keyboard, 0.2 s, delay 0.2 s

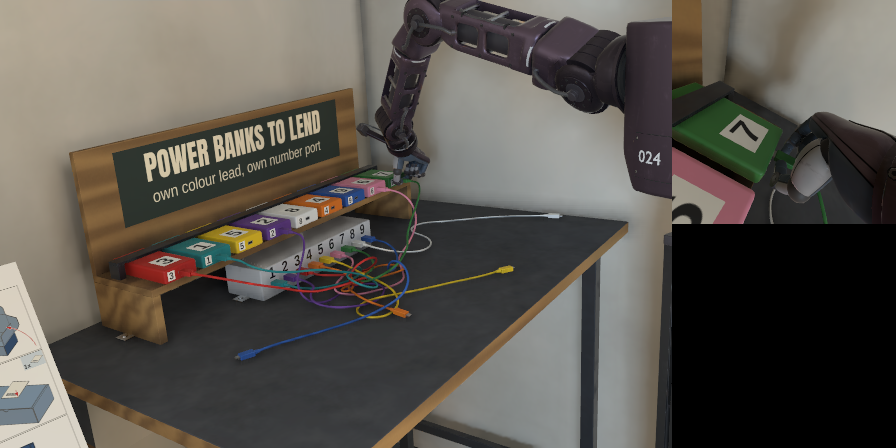R 116 386 1561, -19 96 22, 64 -5 77, 2, tips 14 29 91, 15 47 92, 5 38 53, -9 36 47, -18 36 43. Base. Camera 1322, -2 29 96, 100 9 0

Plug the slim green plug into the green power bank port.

> f1 thumb -2 -8 3 index -1 8 3
